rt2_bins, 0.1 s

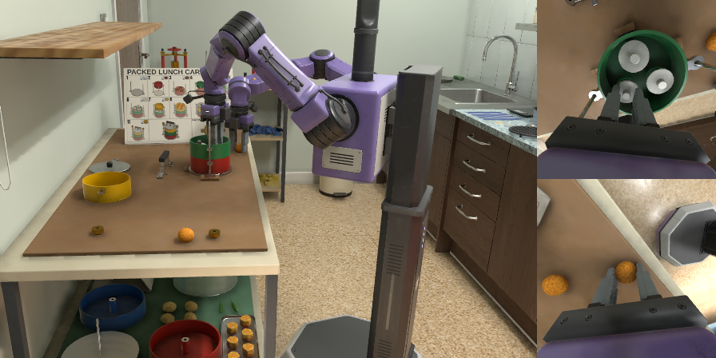R 520 -162 29, 0 0 -100, -100 1 0, 35. L 478 80 111, 0 0 -100, 0 -100 0, 25. Base. Camera -304 1433 536, 38 -86 -33, -91 -41 2

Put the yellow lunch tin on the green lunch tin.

0 128 128 128 128 128 128 162 128 128 136 128 128 128 188 128 128 128
